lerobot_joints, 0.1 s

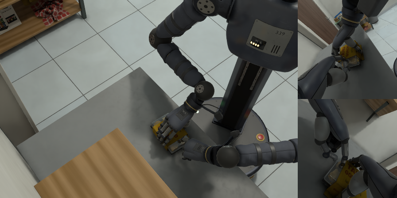R joints 0 33 -49 124 -29 -88 77, 399 -185 33, 22 -12 -97, 89 -37 25, 96, tips 15 -12 123, 21 108 123, 4 102 126, -12 103 122, -28 97 106. L joints 46 13 -68 81 78 -60 -50, 443 -95 43, -2 -10 -99, 18 98 -10, 0, tips 32 -78 94, 29 -110 121, 5 -40 64, -10 -38 59, -22 -38 55. Torso joints 779. Base. Camera 988 -32 1309, -47 -21 -86, -43 90 1
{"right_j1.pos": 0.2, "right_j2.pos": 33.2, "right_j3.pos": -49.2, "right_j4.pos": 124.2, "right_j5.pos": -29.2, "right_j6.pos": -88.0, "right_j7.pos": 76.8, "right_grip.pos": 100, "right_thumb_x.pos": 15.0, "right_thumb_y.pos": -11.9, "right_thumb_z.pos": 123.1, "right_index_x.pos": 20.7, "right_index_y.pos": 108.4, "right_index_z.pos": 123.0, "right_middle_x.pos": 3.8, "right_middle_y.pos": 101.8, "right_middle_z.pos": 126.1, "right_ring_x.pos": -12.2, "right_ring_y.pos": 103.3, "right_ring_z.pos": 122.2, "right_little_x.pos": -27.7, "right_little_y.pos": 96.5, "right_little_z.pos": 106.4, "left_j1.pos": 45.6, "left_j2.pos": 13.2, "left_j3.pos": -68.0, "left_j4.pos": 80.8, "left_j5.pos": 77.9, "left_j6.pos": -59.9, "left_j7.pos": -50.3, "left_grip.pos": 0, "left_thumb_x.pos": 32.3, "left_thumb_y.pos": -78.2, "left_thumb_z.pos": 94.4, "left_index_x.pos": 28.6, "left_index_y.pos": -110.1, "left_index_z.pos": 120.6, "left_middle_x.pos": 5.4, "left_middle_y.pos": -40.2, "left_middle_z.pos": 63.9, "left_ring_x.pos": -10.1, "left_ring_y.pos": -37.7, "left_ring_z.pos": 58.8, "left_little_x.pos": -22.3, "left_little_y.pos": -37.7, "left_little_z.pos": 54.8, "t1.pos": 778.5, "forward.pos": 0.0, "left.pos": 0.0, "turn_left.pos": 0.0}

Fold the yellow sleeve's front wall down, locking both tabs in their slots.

{"right_j1.pos": 0.2, "right_j2.pos": 33.3, "right_j3.pos": -49.1, "right_j4.pos": 124.5, "right_j5.pos": -29.2, "right_j6.pos": -88.0, "right_j7.pos": 76.7, "right_grip.pos": 100, "right_thumb_x.pos": 14.9, "right_thumb_y.pos": -12.9, "right_thumb_z.pos": 123.1, "right_index_x.pos": 20.7, "right_index_y.pos": 109.4, "right_index_z.pos": 123.0, "right_middle_x.pos": 3.8, "right_middle_y.pos": 102.8, "right_middle_z.pos": 126.1, "right_ring_x.pos": -12.2, "right_ring_y.pos": 104.3, "right_ring_z.pos": 122.2, "right_little_x.pos": -27.8, "right_little_y.pos": 96.5, "right_little_z.pos": 106.4, "left_j1.pos": 45.8, "left_j2.pos": 13.0, "left_j3.pos": -68.5, "left_j4.pos": 80.6, "left_j5.pos": 77.0, "left_j6.pos": -60.1, "left_j7.pos": -49.7, "left_grip.pos": 0, "left_thumb_x.pos": 32.7, "left_thumb_y.pos": -77.7, "left_thumb_z.pos": 94.5, "left_index_x.pos": 28.4, "left_index_y.pos": -102.8, "left_index_z.pos": 122.9, "left_middle_x.pos": 5.4, "left_middle_y.pos": -39.8, "left_middle_z.pos": 63.4, "left_ring_x.pos": -10.0, "left_ring_y.pos": -36.8, "left_ring_z.pos": 59.3, "left_little_x.pos": -21.9, "left_little_y.pos": -37.4, "left_little_z.pos": 55.3, "t1.pos": 778.2, "forward.pos": 0.2, "left.pos": 0.0, "turn_left.pos": 0.0}
